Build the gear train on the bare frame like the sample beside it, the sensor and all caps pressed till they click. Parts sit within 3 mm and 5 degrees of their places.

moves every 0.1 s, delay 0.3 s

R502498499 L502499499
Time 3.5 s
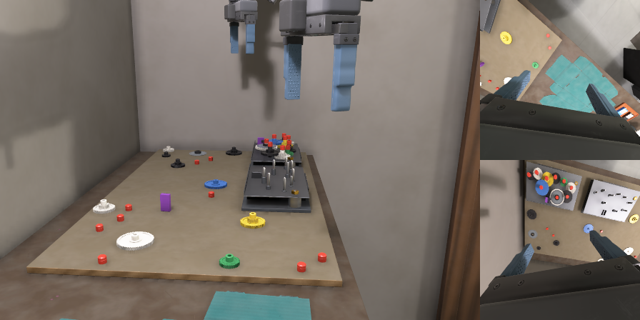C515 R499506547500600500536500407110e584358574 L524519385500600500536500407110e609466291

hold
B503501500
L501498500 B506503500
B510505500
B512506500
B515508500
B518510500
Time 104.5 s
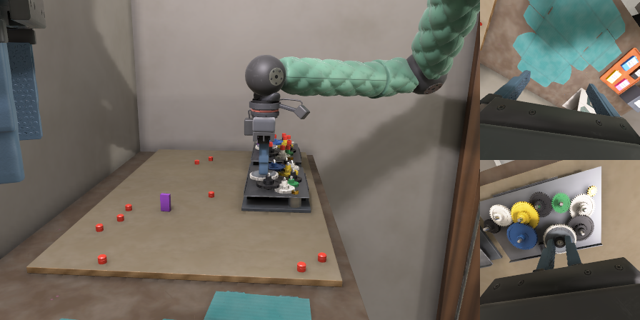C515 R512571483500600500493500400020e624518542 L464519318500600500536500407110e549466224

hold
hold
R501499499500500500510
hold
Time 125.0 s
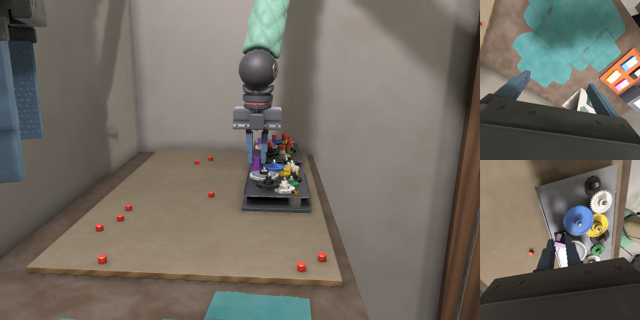C515 R508569494499600500600501493020e539403547 L464519318500600500536500407110e549466224

R502494499
R502491499
R503492499
hold
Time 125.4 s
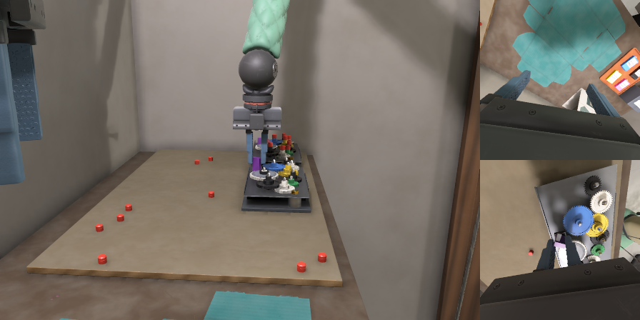C515 R508568494500600500600500493020e539402546 L464519318500600500536499407110e549466224

hold
hold
R501500501
R501501501
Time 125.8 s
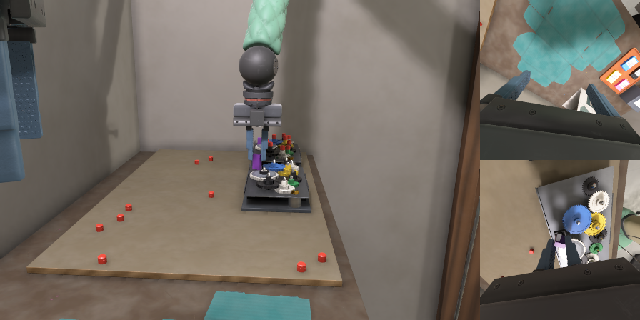C515 R509566494500600500600500493020e540400546 L464519318500600500536500407110e549466224

R502503500
R502504499
R502504499
hold
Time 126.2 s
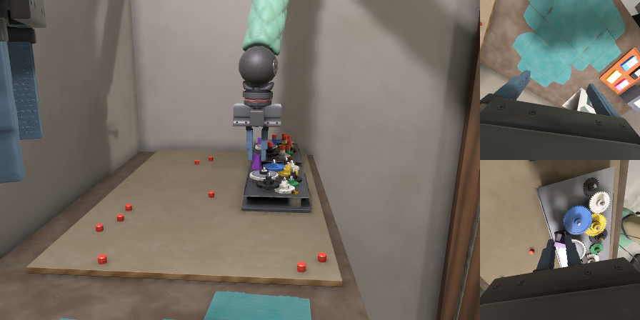C515 R508567494500600500600500493020e540401546 L464519318500600500536499407110e549466224

R502501500
hold
hold
R501505499
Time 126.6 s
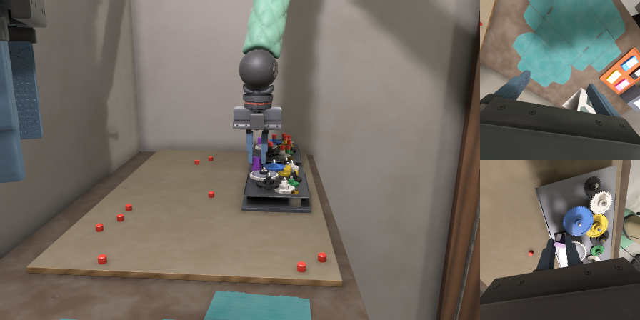C515 R509569494500600500600500493020e539403547 L464519318500600500536500407110e549466224

R501508498
R502509498
hold
hold
R501505498
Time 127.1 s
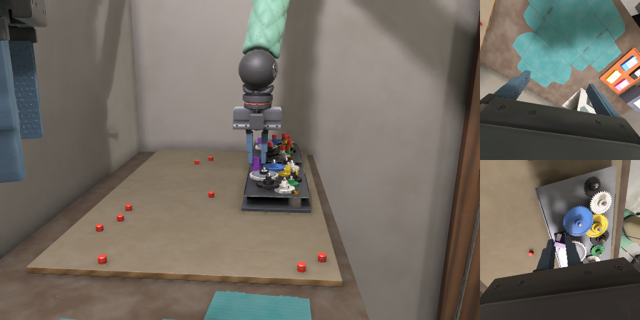C515 R508569494500600501600500493020e539403547 L464519318500600500536500407110e549466224

R501502498
hold
R502502498
hold
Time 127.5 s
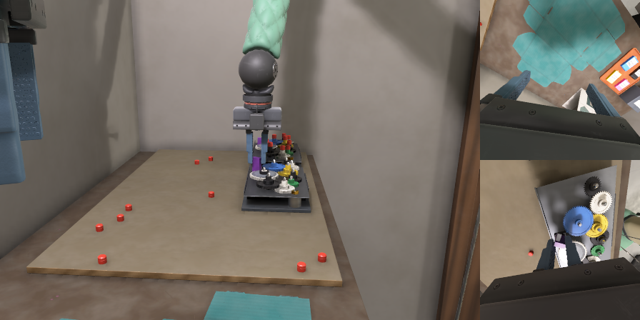C515 R508569494500600501600500493020e539403547 L464519318500600500536499407110e549466224

R503502499
R502502499
hold
R501502498
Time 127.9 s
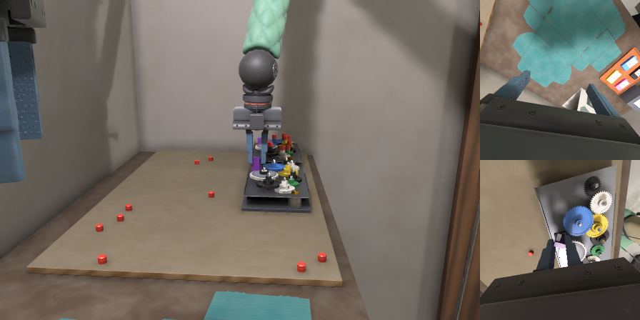C515 R508569494499600501600501493020e539403547 L464519318500600500536500407110e549466224

hold
hold
hold
R502505499
R502508499
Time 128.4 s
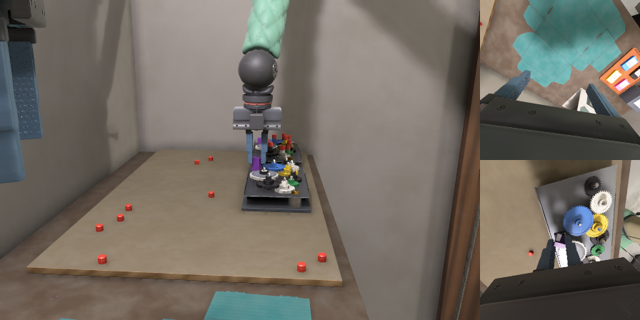C515 R508569494500600501600500493020e539403547 L464519318500600500536500407110e549466224

hold
R502509499
hold
hold
R502503499
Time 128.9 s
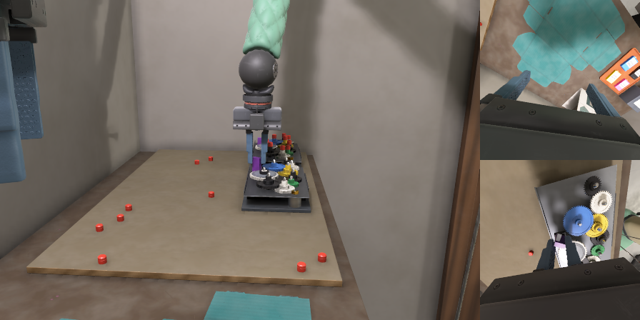C515 R508569494500600501600500493020e539403547 L464519318500600500536500407110e549466224

R502498499
R502494498
R502491498
R503491499
hold
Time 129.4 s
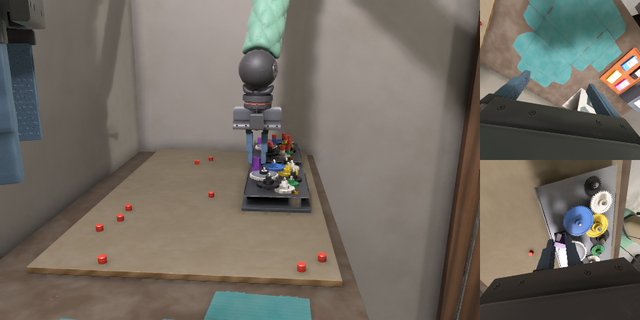C515 R508568494500600500600500493020e539402546 L464519318500600500536499407110e549466224

hold
hold
R500501499
R500502498
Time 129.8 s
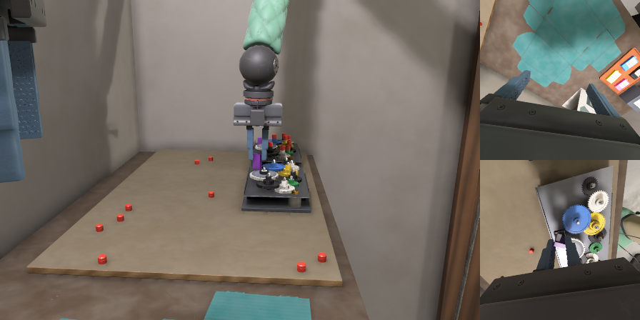C515 R509566494500600500600500493020e540400546 L464519318500600500536500407110e549466224

R501504498
R502505498
R503504499
R502502499
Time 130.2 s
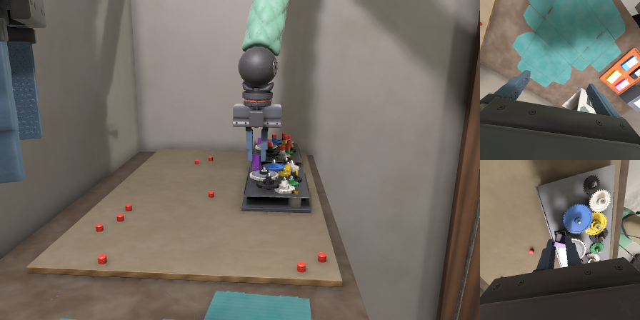C515 R508568493500600500600500493020e539402546 L464519318500600500536499407110e549466224

hold
hold
hold
R502505500
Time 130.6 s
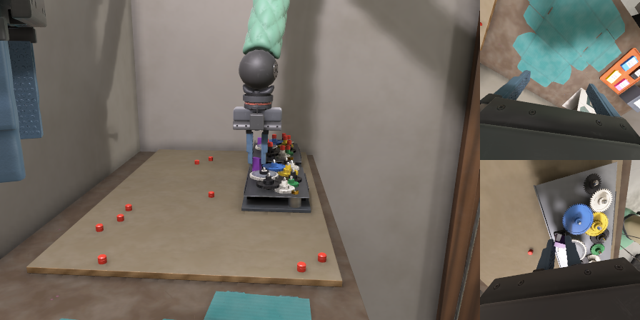C515 R508569493500600501600500493020e539403547 L464519318500600500536500407110e549466224

R502508501
R502509501
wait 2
R501506501
R501503501
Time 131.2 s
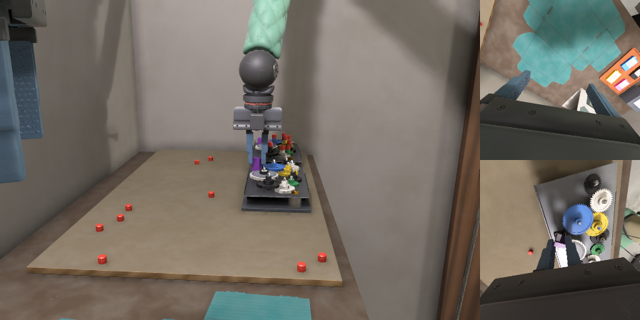C515 R508569493499600500600501493020e539404547 L464519318500600500536500407110e549466224

R501502501
R502502500
R502502501
hold
